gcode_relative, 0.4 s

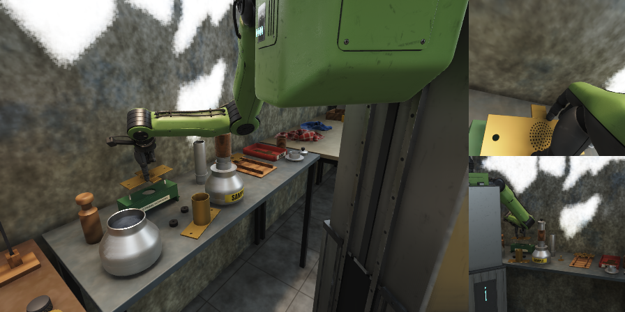R 388 -486 154, -4 -7 -100, 19 -98 7, 35, tips 16 13 125, 15 82 126, 6 45 62, -10 43 56. Base. Camera 224 304 480, -16 -93 -34, -98 18 -2

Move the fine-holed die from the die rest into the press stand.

G91 G1 X6.2 Y-12.4 Z-28.3 A1.2 B-1.1 C0.0 S20.1
